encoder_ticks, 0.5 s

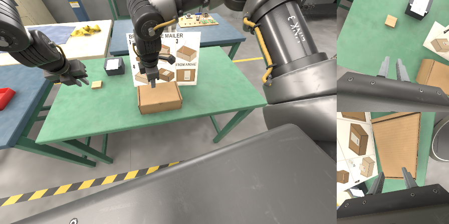R joints 118 10 -113 102 -67 9 92, 549 -82 179, 25 0 -97, -97 2 -25, 48. L joints 125 26 -122 109 -61 -1 -9, 592 211 212, 43 0 -90, 2 -100 0, 20. Torso joints 673. Base. Camera 113 -23 557, 52 -17 -83, -31 -95 0
3387,2158,761,3205,1283,2150,3098,48,3465,2349,662,3289,1349,2040,1945,20,673,0,0,2048

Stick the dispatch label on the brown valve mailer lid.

3385,2156,760,3201,1283,2152,3095,48,3402,2380,686,3258,1425,1903,2025,30,673,0,0,2048
